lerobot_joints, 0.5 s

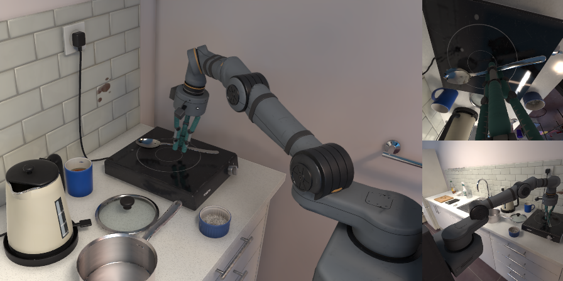R joints -1 30 70 28 -20 90 -21, 712 -239 106, 15 5 -99, -59 -80 -13, 18. Torso joints 862. Base. Camera 61 837 842, 39 -78 -49, -87 -49 8
{"j1.pos": -0.7, "j2.pos": 30.0, "j3.pos": 69.7, "j4.pos": 28.3, "j5.pos": -20.0, "j6.pos": 90.4, "j7.pos": -20.7, "grip.pos": 14, "t1.pos": 862.4, "forward.pos": 0.0, "left.pos": 0.0, "turn_left.pos": 0.0}

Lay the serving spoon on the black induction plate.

{"j1.pos": -1.8, "j2.pos": 31.7, "j3.pos": 73.6, "j4.pos": 25.6, "j5.pos": -18.8, "j6.pos": 88.4, "j7.pos": -20.1, "grip.pos": 30, "t1.pos": 863.3, "forward.pos": -0.1, "left.pos": -0.1, "turn_left.pos": 0.0}
